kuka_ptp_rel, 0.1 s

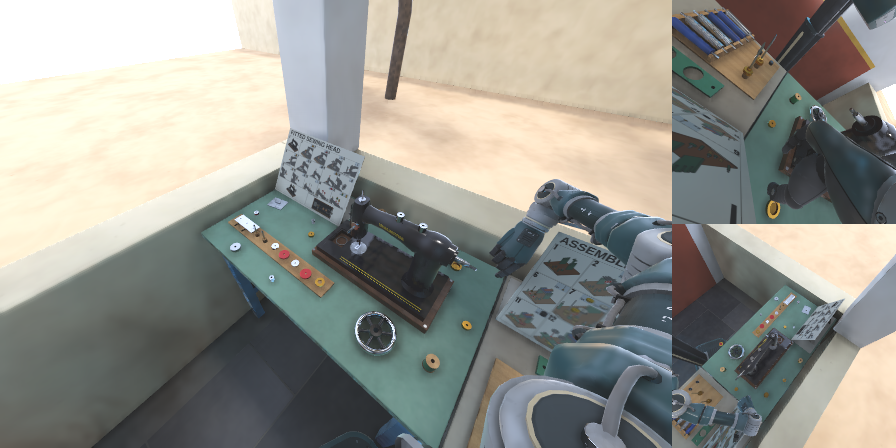R joints 68 82 -92 47 -57 96 23, 321 -625 147, 14 -4 -99, -41 90 -10, 31, tips 15 15 124, 15 78 126, 6 43 74, -10 40 66, -22 39 60. Torso joints 741. Base. Head -22 44. Camera 128 -37 706, 67 -26 -70, -37 -93 0

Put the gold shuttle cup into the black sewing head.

PTP_REL {A1 -1.17, A2 1.17, A3 0.28, A4 1.58, A5 3.17, A6 -3.87, A7 4.52}
GRIP(31.0)
